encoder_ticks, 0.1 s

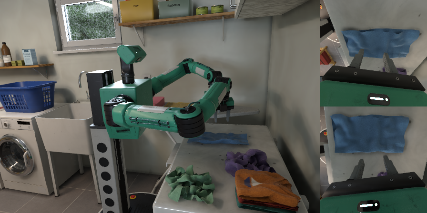R joints 92 27 -79 99 -82 86 -26, 570 -21 157, 1 28 -96, 99 14 5, 53. L joints 118 42 -110 110 116 -72 -41, 532 141 156, -2 -23 -97, 98 -20 2, 53. Torso joints 554. Base. Camera 508 -1176 551, -22 94 -26, 98 21 -6
3098,2361,1152,3174,1118,3030,1748,53,3388,2530,793,3297,3371,1233,1582,53,554,0,0,2048

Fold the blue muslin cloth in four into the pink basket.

3103,2366,1153,3207,1121,3022,1868,53,3386,2536,789,3270,3376,1238,1641,53,554,0,0,2048
